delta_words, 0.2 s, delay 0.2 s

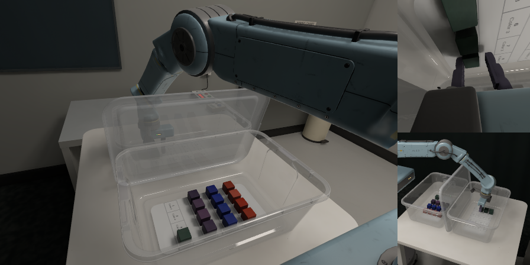R -137 410 578, 3 99 -10, 92 1 38, 36. Base. Camera 441, 3 49 87, 100 -6 0

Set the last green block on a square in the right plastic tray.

R left 1 up 13
